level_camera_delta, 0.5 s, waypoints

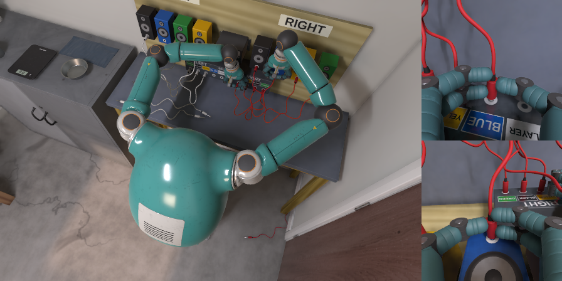R 284 873 763, 6 99 16, -94 0 35, 5, tips 0 -13 130, 12 7 131, -12 11 132. L 136 1011 818, 23 97 4, -92 21 34, 4, tips 0 12 129, 12 -7 131, -12 -11 131. Base. Camera 1978, 1 89 46, 100 -1 0

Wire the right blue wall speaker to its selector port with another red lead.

R504500512500500500495t500515490i500488493m500487492 L504500512500500500496t500486491i500512493m500512493 B500500500
